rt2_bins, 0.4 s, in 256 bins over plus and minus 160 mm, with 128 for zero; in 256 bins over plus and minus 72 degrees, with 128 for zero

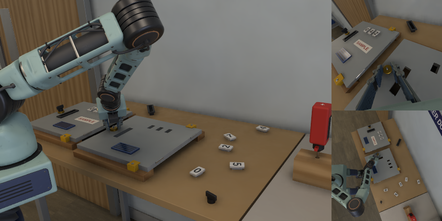R 429 289 65, 26 65 -71, 93 -36 1, 29. Base. Camera -40 -797 533, 52 78 -34, 82 -57 -7

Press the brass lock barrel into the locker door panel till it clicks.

0 128 128 127 128 128 128 182 128 128 128
